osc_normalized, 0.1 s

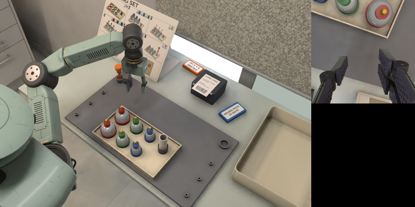R 676 24 159, 0 -1 -100, -27 96 0, 49. Base. Camera 59 -514 1044, 52 37 -77, 59 -81 0

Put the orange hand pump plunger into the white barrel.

[0.069, 0.136, -0.007, 0.001, 0.009, 0.014, 0.18, 0.000, 0.000, 0.000]
